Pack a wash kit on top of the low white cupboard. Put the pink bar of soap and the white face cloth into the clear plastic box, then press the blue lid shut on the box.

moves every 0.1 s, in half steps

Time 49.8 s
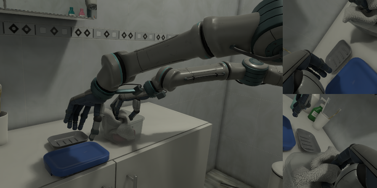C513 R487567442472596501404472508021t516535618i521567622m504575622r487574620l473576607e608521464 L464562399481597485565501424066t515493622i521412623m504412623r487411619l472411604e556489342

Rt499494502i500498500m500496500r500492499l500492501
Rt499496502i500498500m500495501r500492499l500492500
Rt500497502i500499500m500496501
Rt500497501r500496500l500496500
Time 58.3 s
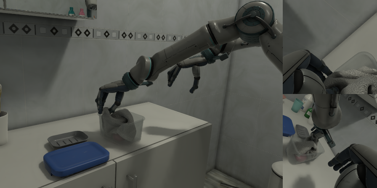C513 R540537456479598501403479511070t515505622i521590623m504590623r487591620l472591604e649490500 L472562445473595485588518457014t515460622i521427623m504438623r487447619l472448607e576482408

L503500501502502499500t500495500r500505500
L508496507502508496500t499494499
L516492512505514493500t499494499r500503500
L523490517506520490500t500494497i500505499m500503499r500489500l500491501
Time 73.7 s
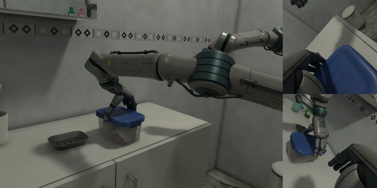C513 R540537456479598501403479511070t515505622i521590623m504590623r487591620l472591604e649489500 L486565445490599512431502427093t515519618i521388615m504390620r488388616l472398598e542513377

hold
hold
L500510500
L500518500
L500526500
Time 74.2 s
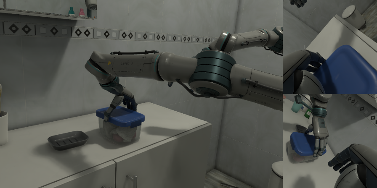C513 R541537456478598501403478511070t515505622i521590623m504590623r487591620l472591604e649489500 L487565445489599513431502427093t514519618i521388614m504390620r487388616l472398598e541513376

L500532500499500498500t500469505r501506502
L498538501t503463506i500521506m500510502r500505502
L498542501
L498542501
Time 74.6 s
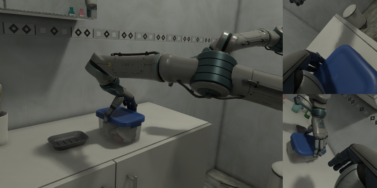C513 R541537456478598501403478511070t515505622i521590623m504590623r487591620l472591604e649489500 L487566445489598514432502427093t513519618i521387614m503389620r487387615l472398598e541514376

L498538501
L498526501
L498512501
L498500501
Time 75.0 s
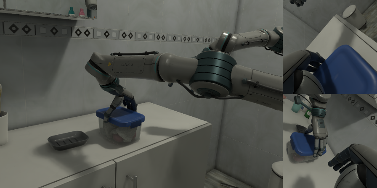C513 R541537456478598501403478511070t515505622i521590623m504590623r487591620l472591604e649490500 L487565445489599513432502427093t514519618i521387614m503389620r487387615l472398598e541514376

L500490500
L500482500
L500474500t500463506r500504502
hold
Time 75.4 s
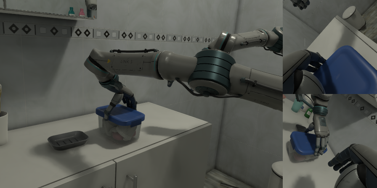C513 R540537456479598501403479511070t515505622i521590623m504590623r487591620l472591604e649490500 L486563445490599512431502427093t516519618i521388614m504389620r487388616l472398598e542513377

L501492502t498463506i499520506r501504502
L501496502r501506502
hold
hold
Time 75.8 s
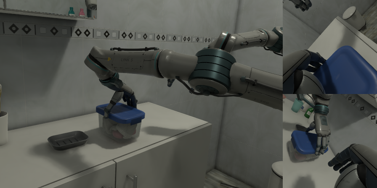C513 R540537456479598501403479511070t515505622i521590623m504590623r487591620l472591604e649489500 L486562445490599512431502427093t515519618i521388614m504389620r488388616l472398598e542512377

L493502504r500504502
L487508510
L490514510
L496514505t498463506m501511502r501506502
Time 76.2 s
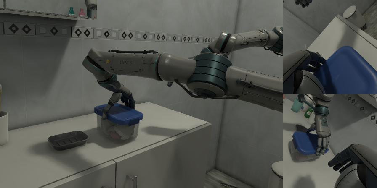C513 R540537456479598501403479511070t515505622i521590623m504590623r487591620l472591604e649489500 L485563447490599512431502427093t515519618i521388614m504389620r487387616l472398598e542516382

L500508500
hold
hold
Li500520506r500504502
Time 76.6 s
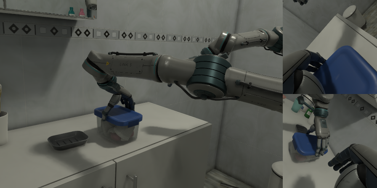C513 R540537456479598501403479511070t515505622i521590623m504590623r487591620l472591604e649489500 L484565447490599512431502427093t514519618i521388614m504389620r488388615l472398598e542516382

L500500500t501470506i500515505m500508502r500503501
Lt500491503i500505502m500503501r500501500
Lt499501499i500499499m500499499r500499499l500499499
Lt501503499i500497498m500497498r500497498l500497498
Lt501505498i500496497m500495497r500496498l500496497
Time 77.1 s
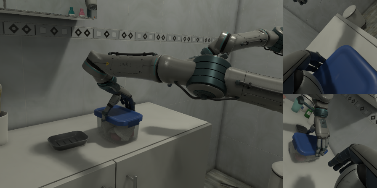C513 R540537456479598501403479511070t515505622i521590623m504590623r487591620l472591604e649489500 L484565447490599512431502427093t514521617i522385613m504387619r488386614l472397597e542516382

Lt500508496i499493494m500493494r500492495l499488490
Lt497506496i500495496m500493494r500494496
Lt500502498i500498498m500496496
L501498497t501499500m500499499
